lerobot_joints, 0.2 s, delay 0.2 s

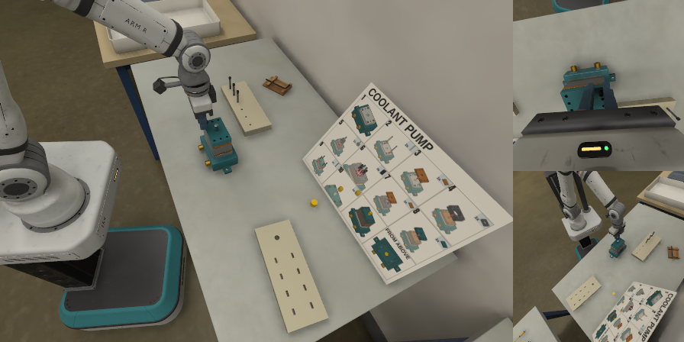R joints -26 14 119 1 46 9, 444 196 124, 0 2 -100, -29 96 2, 16. Torso joints 485. Base. Camera 526 -362 693, 9 56 -83, 100 -8 5
{"j1.pos": -26.3, "j2.pos": 14.1, "j3.pos": 119.2, "j4.pos": 1.5, "j5.pos": 46.1, "j6.pos": 8.7, "grip.pos": 15, "t1.pos": 484.8, "forward.pos": 0.0, "left.pos": 0.0, "turn_left.pos": 0.0}

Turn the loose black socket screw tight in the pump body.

{"j1.pos": -28.0, "j2.pos": 15.6, "j3.pos": 116.8, "j4.pos": 0.9, "j5.pos": 46.8, "j6.pos": 10.8, "grip.pos": 12, "t1.pos": 484.9, "forward.pos": 0.0, "left.pos": 0.0, "turn_left.pos": 0.0}
